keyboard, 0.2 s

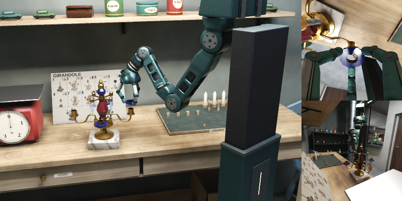R -103 539 1504, -1 100 -1, 100 1 -5, 49, tips 0 -31 152, 28 16 152, -30 17 152. Base. Camera 761, 0 34 94, 100 1 0

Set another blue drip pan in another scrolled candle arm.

> a2 f13 s2 x15
